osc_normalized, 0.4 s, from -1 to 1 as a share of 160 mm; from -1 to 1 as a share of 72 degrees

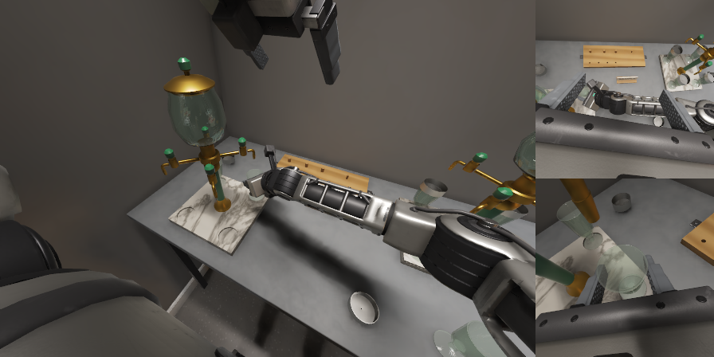R 488 257 102, 44 69 -57, 85 -53 0, 54. L 392 127 456, 68 -20 -71, -29 -96 -1, 110. Base. Head 25 43. Camera 115 35 509, 66 31 -68, 42 -91 0

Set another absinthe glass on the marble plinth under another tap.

[-0.004, 0.000, -0.083, 0.000, 0.000, 0.000, 0.11, 0.000, 0.000, 0.000, 0.000, 0.000, 0.000, -1.00, 0.000, 0.000, 0.000, 0.000, 0.000]
